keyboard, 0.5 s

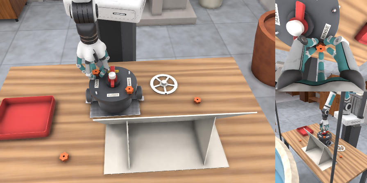R -159 595 609, 0 100 0, -86 0 50, 37, tips 0 -27 147, 25 -8 146, 16 21 146, -16 22 146, -25 -8 146. Camera 724, 1 76 65, 100 -1 0

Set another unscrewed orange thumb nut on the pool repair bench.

> d1 f2 e15 x26 thumb 0 4 -1 index -6 3 0 middle -3 -3 1 ring 3 -5 0 little 4 1 0
